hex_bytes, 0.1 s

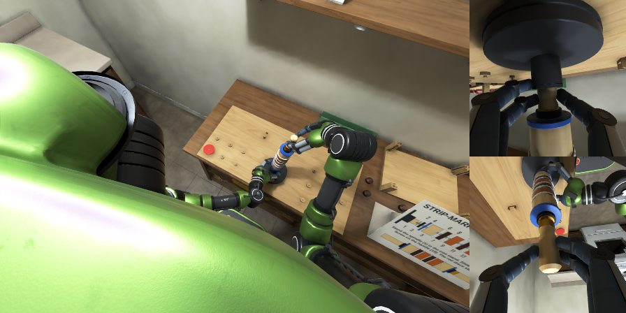R 218 564 313, -46 85 27, -53 -2 -85, 21, tips 0 -19 145, 12 19 146, -12 19 146. L 210 849 314, 72 47 51, -49 -17 85, 25, tips 0 19 145, 12 -28 146, -12 -17 145. Base. Camera 931, 0 91 40, 100 0 0

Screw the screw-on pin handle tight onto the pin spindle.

7FF8067FB9737F7A45F3F800800800800800800800800800800800800800800800EBE800800800800800800800800800800800800
